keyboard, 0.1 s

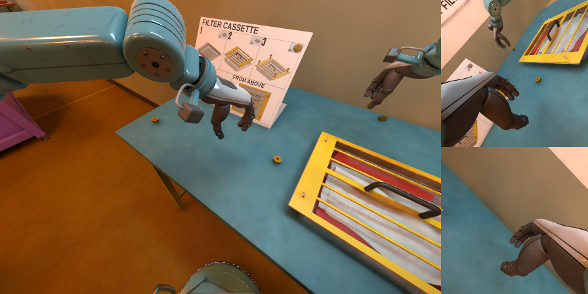R 466 250 404, 0 100 6, 50 -5 86, 46, tips 15 17 124, 24 77 125, 6 77 125. L 28 245 262, 4 100 5, -87 6 -49, 46, tips 15 -16 124, 24 -77 125, 6 -77 125. Base. Head 0 50. Camera 378, 0 77 64, 100 0 0

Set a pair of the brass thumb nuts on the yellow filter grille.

R> d22 f2 w7 k1 e2 L> d19 f2 e2 j1 x1
